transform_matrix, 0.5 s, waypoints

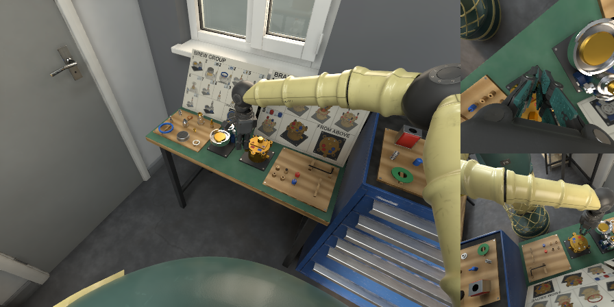R 697 286 839, -1 -1 -100, 80 60 -1, 8. Camera 120 37 1473, 60 31 -74, 46 -89 0
matrix: -0.597 0.802 -0.011 0.697 0.802 0.597 -0.005 0.286 0.003 -0.012 -1.000 0.839; gripper: 0.008

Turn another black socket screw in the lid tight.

matrix: -0.092 0.996 -0.002 0.708 0.996 0.092 -0.007 0.289 -0.007 -0.002 -1.000 0.839; gripper: 0.024
